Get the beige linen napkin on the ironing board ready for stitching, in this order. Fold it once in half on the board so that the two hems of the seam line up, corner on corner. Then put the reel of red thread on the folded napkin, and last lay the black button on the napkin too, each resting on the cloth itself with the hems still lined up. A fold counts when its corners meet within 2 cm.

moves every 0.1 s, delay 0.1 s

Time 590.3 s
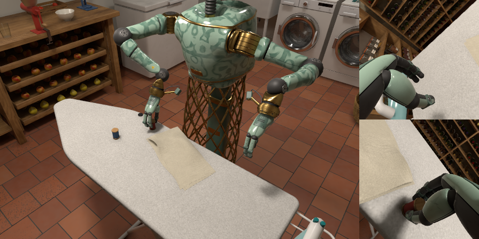C537 R472677478500600500446500416021t513522605i518555606m503556606e445600518 L555647406497600494554507584037t512485605i518436605m503435605e612608464

Rt501512496i500494497m500497498
Rt501512496i500493497
Rt501512497i499492498m501494499
hold
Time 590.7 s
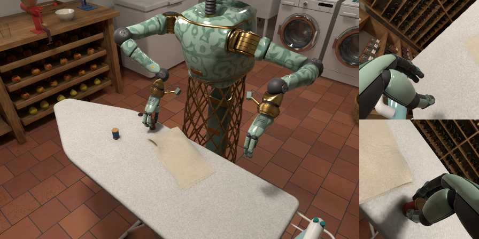C537 R472677478500600500446500416019t513524604i518555604m503557605e445600518 L555647406497600494554507584037t512485605i518436605m503435605e612608464

Rt500507499i500495499m501496499
Ri500495499
R500497501
R501492499t501509498
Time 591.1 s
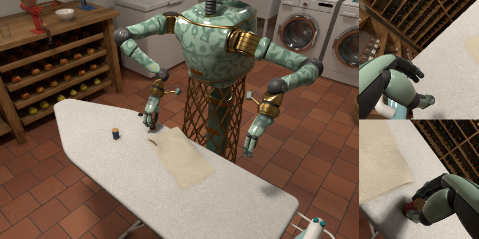C537 R472677478500600500446500416020t513523604i518554605m504557605e445600518 L555647406497600494554507584037t512485605i518436605m503435605e612608464

R504487494499498500500
R509484487499495500500
R514483477500494500500
R519485468500494500500
